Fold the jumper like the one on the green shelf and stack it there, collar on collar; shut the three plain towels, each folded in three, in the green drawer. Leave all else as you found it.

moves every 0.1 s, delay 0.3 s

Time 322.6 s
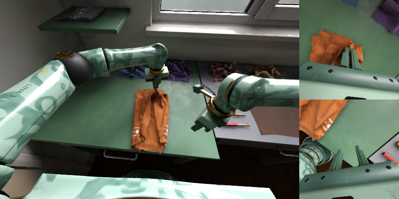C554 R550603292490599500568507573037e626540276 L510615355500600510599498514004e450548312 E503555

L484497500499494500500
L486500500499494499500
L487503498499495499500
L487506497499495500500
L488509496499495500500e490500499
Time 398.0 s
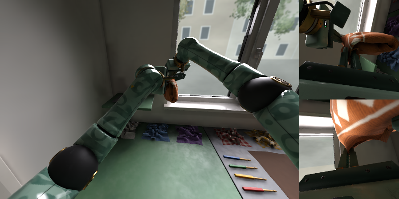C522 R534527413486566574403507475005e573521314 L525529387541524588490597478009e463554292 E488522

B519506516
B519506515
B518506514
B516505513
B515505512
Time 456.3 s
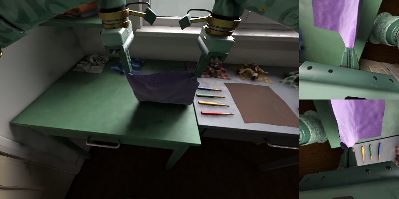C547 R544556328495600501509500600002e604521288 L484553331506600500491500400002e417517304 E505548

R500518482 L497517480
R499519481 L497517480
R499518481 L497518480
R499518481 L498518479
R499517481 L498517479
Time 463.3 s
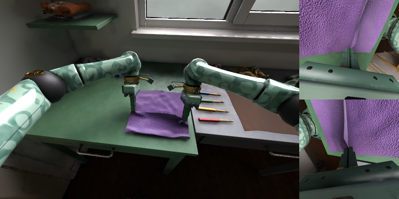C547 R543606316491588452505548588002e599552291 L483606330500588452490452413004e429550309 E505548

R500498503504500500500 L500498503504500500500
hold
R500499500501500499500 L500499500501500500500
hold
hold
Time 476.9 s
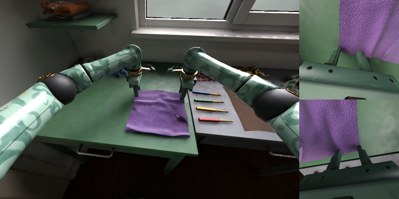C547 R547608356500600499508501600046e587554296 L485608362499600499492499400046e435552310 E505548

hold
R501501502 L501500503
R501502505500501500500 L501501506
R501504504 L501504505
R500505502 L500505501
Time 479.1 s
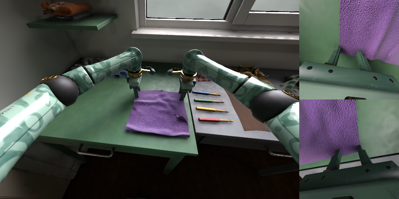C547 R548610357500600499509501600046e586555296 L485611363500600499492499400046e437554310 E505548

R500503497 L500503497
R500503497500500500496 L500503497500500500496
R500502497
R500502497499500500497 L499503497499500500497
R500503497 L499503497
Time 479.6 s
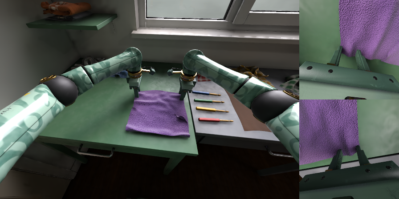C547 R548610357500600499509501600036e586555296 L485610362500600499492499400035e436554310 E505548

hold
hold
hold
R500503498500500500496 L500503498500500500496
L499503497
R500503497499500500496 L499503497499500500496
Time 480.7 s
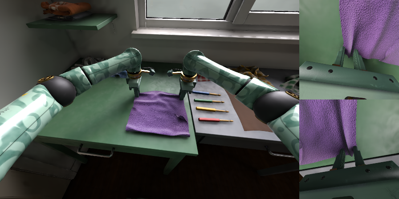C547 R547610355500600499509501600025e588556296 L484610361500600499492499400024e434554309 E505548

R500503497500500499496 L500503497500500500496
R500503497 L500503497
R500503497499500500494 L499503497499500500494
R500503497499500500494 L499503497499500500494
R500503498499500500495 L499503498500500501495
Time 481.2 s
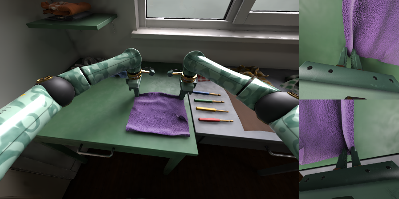C547 R547610354500600499509501600013e589556295 L484610360500600499492500400012e433554309 E505548

R500503498
hold
hold
hold
hold
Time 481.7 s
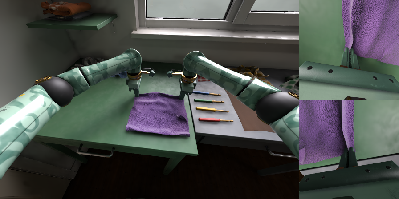C547 R547610353500600499509501600003e589556295 L484610359500600500492500400003e433554309 E505548

R500498498500499500500 L500498498499500499500
R500493498500499501500 L500493497
R499485497501500501500 L499485496500500499500
R499480496502500501500 L499479495501500499500
R499479493502499501500 L500477492502500499500
R499480489502500500500 L499479489502500499500
R499480486503500500500 L499481485503500500500
R498482483503500500500 L498482483503500500500
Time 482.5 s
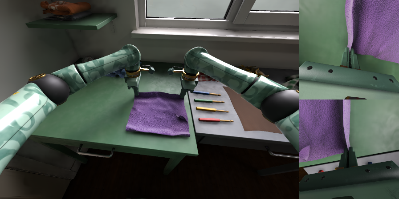C547 R547604352498600501508499600003e593552294 L484604357502600500492500400003e429551309 E505548

R499485481503500500500 L498485482503500500500
R499488481503500499500 L498488482503500500500
R498490481504500499500 L498491481504500500500
R498491480506500500500 L498491480505500499500
R498493479506500500500 L498492479506500499500
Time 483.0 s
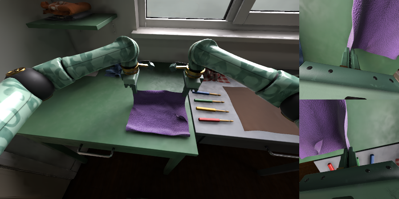C547 R546595345498600506508494599003e600549292 L484595350502600506492506401003e422547308 E505548

R498494478506500499500 L498494478506500499500
R498496478506500499500 L498496478506500500500
R498497478506500499500 L498497478507500500500
R498500479508500500500 L498500479508500499500
R498503480509500499500 L498503480509500499500
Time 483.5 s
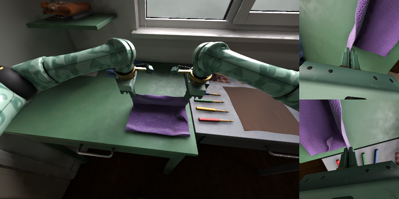C547 R545591334500599517508483598003e607546287 L483591339504599516492516402003e413544305 E505548

R498507480509500499500 L498507480509500500500
R499510480509500499500 L498510481509499500500
R498511481509500499500 L499511482509499499500
R498512483509500499500 L499512483509500499500
R499513486509501499500 L498513485509500499500
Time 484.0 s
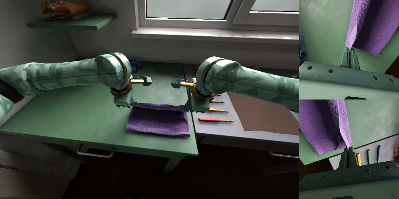C547 R544592323501595532508468594003e613547283 L482592328504595531492531405003e408544303 E505548

R499515487509500499500 L498515487509500500500
R499517488509500499500 L499517488509500500500
R499518490509500499500 L500517490509500499500
R499515493507500499500 L500515493507500499500
R499511494505500500500 L499512495505500499500
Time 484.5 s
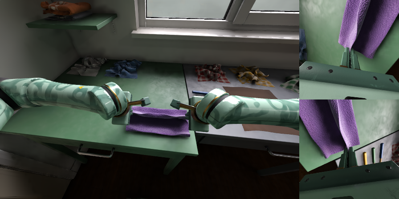C547 R544600314503587549508451587003e614555280 L481600319505587548494549413003e406552301 E505548

R500506497 L500506497503500500500
R500502499501500500500
hold
hold
R500498498500500500510 L499499499499500500510
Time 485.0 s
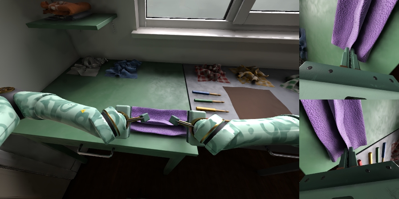C547 R543606311503582557507443582003e614560278 L481606316506582556494557418003e407557300 E505548

R500497498499500500516 L499497498499500500516
R500497498 L499497497499500500500
R500497498499501500509 L500497498499500500509
R500497497498501500500 L500497498
R499497498 L500497498499500500500
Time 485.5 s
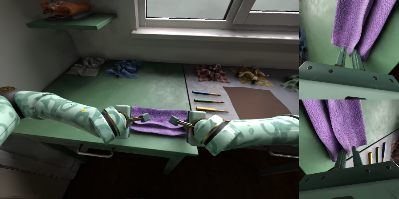C547 R543605310503582556507443582019e614560278 L481605316506583556494556417019e407557300 E505548

hold
hold
hold
hold
R500499497497500500500 L499499497497500500500
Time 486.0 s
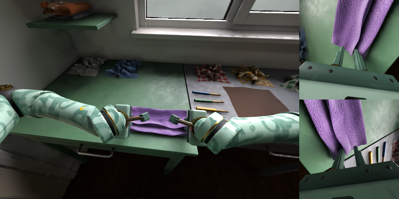C547 R543604310504584555508445583028e614559279 L481604315506584554494555416028e407555300 E505548

R500498495493500501500 L499498495493500501500
R499498493490499501500 L499497493490500501500
R499498490487499502500 L500497490487500501500
R499497487486500502500 L499497487486500501500
R499498486486500502500 L499498485486500501500
R498499485486499501500 L499499484486501502500
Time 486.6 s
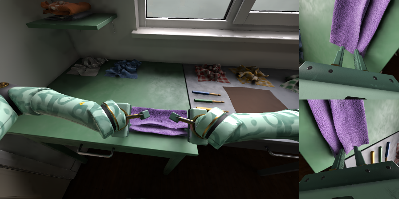C547 R543604308503588547508453588028e614557280 L480604313505588547494547412028e406553301 E505548

R498499484486499501500 L499499484486501502500
R499497485488500501500 L499497485488500501500
R499495487490500501500 L499495487490500501500
R499491489492500501500 L499491489492500501500
R499489491494500501500 L499489491493500500500
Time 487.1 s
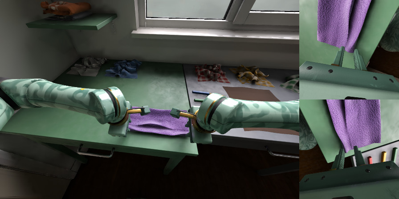C547 R542603300500597523508477597028e615552281 L480603306503597522492523403028e406549302 E505548

R499488493495500500500 L499489493495500500500
R499490495496500500500 L499490495496500501500
R500495497
hold
L500500499
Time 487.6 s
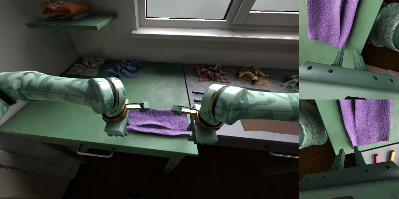C547 R542598295499600509508491599028e615547281 L479598300503600508492508401028e406544302 E505548

hold
R500499501 L500499500
R500500504499500500500 L501500503e501505500
R499501508499500500496 L502501507499500500496
R499502513498500499500 L504502512
R499502516497500499497e494505504 L505503516498501500497
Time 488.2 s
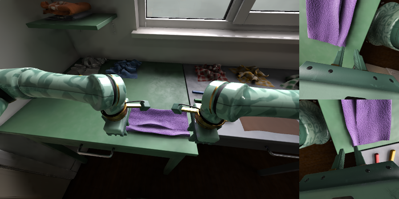C547 R542597295498600507508493599028e615546282 L479597300502600506492506400028e407544302 E505548

R500503517497500499500 L504504517498501501500
R501505517498500499500 L504504517498500501500
R501505518 L503505518
R501506519499500500495 L502506519500500500496
R502507519 L501507518500500500500
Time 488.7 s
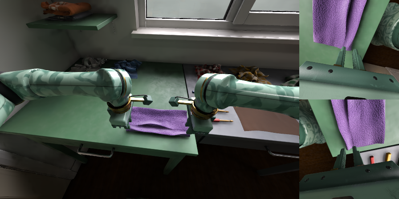C547 R542599302500600503508497600021e612548283 L481599307501600503491503400021e409546303 E505548

R502508517 L502508517
R501510511 L502511512500500500500
R500512505 L501513506
R500512502 L500512502
R500510500 L500510501
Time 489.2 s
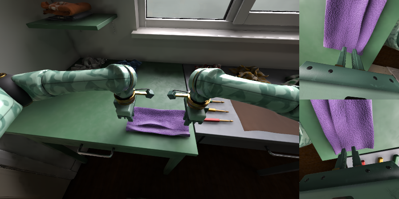C547 R542603312500600500508500600016e610551285 L482603317500600501492501400017e411549304 E505548

R500506500 L500506500
hold
hold
L499499499500500500497
hold
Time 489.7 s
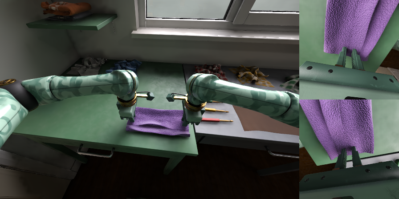C547 R542608314500600501508499600016e609555284 L483609319500600501491501400017e412553303 E505548

L500500500
hold
R500500499
L500500499
R500501499 L500501499500500500503
L500501499500500500503
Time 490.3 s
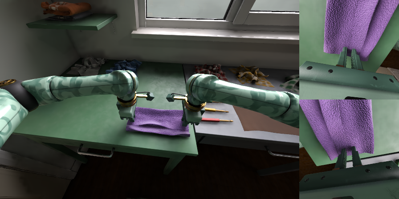C547 R542609314500600501508499600016e609555284 L482609319500600501491501400014e412553303 E505548

L500500500500500500497
hold
hold
hold
hold
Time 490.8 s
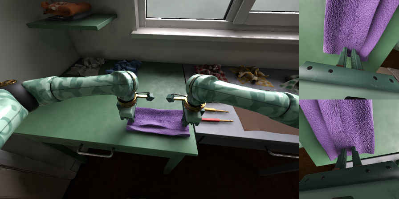C547 R542609313500600501508499600016e609555284 L482609319500600501491501400014e412553303 E505548

hold
R500499499500500500506 L500500498500500500508
R500499498 L500500497
R500500496500500500506 L499501496500500500506
R500500495 L499501496
R500500496500500500507 L500501495500500500506
R499499496 L500500495
R499499496500500500506 L499500496500500500507
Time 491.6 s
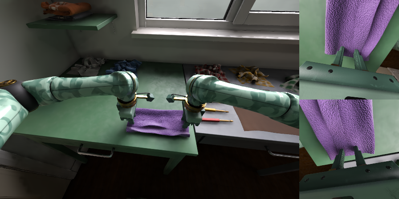C547 R542609313500600501508499600028e609555284 L482610318500600501491501400028e412554303 E505548

R500499496 L499501496
R500500496500500500506 L500501496500500500506
R499500495 L500500495
R499500495500500500507 L500500495500500500507
R500499496 L499500496
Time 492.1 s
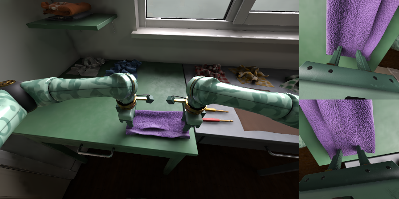C547 R542609311500600501508499600041e610555284 L482610316500600501491501400041e411554303 E505548

R500499496500500500506 L499501496500500500506
R499499496 L500500496
R499500496500500500506 L500500495500500500507
R500500496 L500501495
R500499497
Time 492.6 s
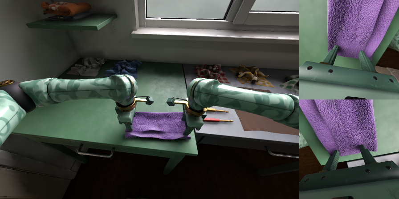C547 R542609309500600501508499600060e610555283 L482610314500600501492501400059e411553303 E505548

R500499498 L500500498
hold
hold
hold
R500496499499500500497 L500496499500500500497
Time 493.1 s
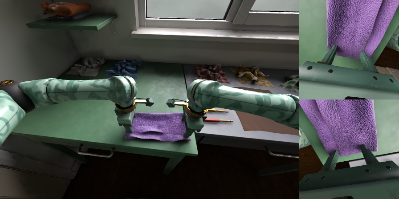C547 R542609307500600501508499600066e611555283 L482610312500600501492501400066e410553303 E505548

R499491499499500500493 L500491499500500500493
R499487500 L500486500500500499500
R499485500500499501481 L500483500499500499481
R498485503500500504500 L501483501499500497500
R497486507500500506481 L503485503499500494481
R495488513500500507500 L505487506499500493500
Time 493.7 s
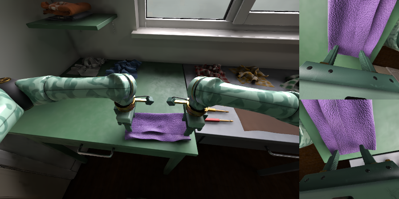C547 R542606307500600500508500600059e611552284 L482606312501600501492501400059e410551303 E505548

R494489517501500507490 L506489508499500493490
R495492516501500506500 L505492507500500494500
R496494512501500504500 L504495506500500496500
R497497506 L502497503500500498500
R499499502
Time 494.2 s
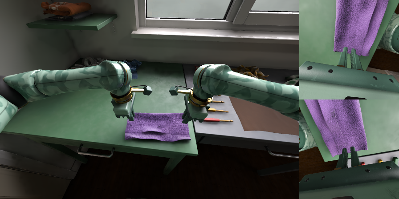C547 R540599312490599500508501600011e612551283 L484599315510599499492500400011e408549302 E505548

hold
hold
R499500500500500502500 L504500500500500500503
R497500500500500503503 L509500500500500499500
R495501501501500504500 L515501499500500499494
